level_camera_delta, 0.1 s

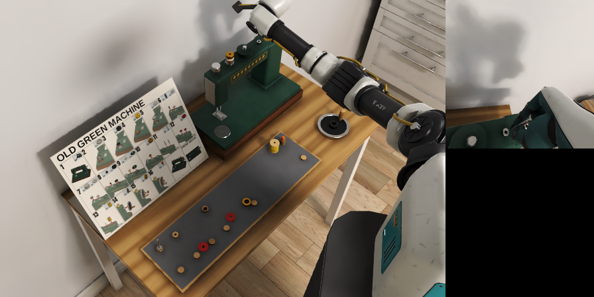R 121 921 1168, 0 100 7, -10 -7 99, 0, tips 15 38 124, 16 55 126, 6 44 65, -10 42 58, -22 41 53. Base. Camera 1222, 0 80 61, 100 0 0

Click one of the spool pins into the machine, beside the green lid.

R500501500500500500500t501508498i501493498m500500500r500500500l500500500 B500500500
